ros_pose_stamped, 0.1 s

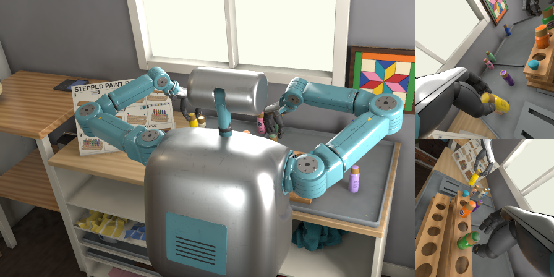R 470 -30 205, 1 0 -100, 58 81 0, 37, tips 14 20 124, 24 72 126, 6 72 126. L 505 316 200, 0 -4 -100, -88 48 -2, 21, tips 15 -27 124, 24 -62 125, 6 -63 125. Base. Camera -887 -479 1082, 75 40 -53, 41 -91 -10
right_pose: {position: {x: 0.4696, y: -0.0299, z: 0.2047}, orientation: {x: 0.307, y: 0.952, z: 0.000, w: 0.006}}
right_gripper: {position: 0.0369}
right_thumb: {thumb_x: 0.0145, thumb_y: 0.0203, thumb_z: 0.1245}
right_index: {index_x: 0.0243, index_y: 0.0720, index_z: 0.1261}
right_middle: {middle_x: 0.0062, middle_y: 0.0723, middle_z: 0.1255}
left_pose: {position: {x: 0.5051, y: 0.3161, z: 0.1999}, orientation: {x: 0.511, y: -0.860, z: 0.018, w: 0.010}}
left_gripper: {position: 0.0208}
left_thumb: {thumb_x: 0.0153, thumb_y: -0.0272, thumb_z: 0.1243}
left_index: {index_x: 0.0244, index_y: -0.0625, index_z: 0.1252}
left_middle: {middle_x: 0.0059, middle_y: -0.0634, middle_z: 0.1252}
base: {forward: 0.0000, left: 0.0000, turn_left: 0.000}

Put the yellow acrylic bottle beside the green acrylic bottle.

right_pose: {position: {x: 0.4939, y: -0.0440, z: 0.1957}, orientation: {x: 0.385, y: 0.923, z: 0.002, w: 0.014}}
right_gripper: {position: 0.0401}
right_thumb: {thumb_x: 0.0145, thumb_y: 0.0193, thumb_z: 0.1244}
right_index: {index_x: 0.0243, index_y: 0.0740, index_z: 0.1251}
right_middle: {middle_x: 0.0062, middle_y: 0.0740, middle_z: 0.1255}
left_pose: {position: {x: 0.5072, y: 0.2638, z: 0.2249}, orientation: {x: 0.507, y: -0.862, z: 0.025, w: 0.015}}
left_gripper: {position: 0.0060}
left_thumb: {thumb_x: 0.0162, thumb_y: -0.0376, thumb_z: 0.1221}
left_index: {index_x: 0.0232, index_y: -0.0575, index_z: 0.1243}
left_middle: {middle_x: 0.0058, middle_y: -0.0588, middle_z: 0.1234}
base: {forward: 0.0001, left: -0.0002, turn_left: 0.000}
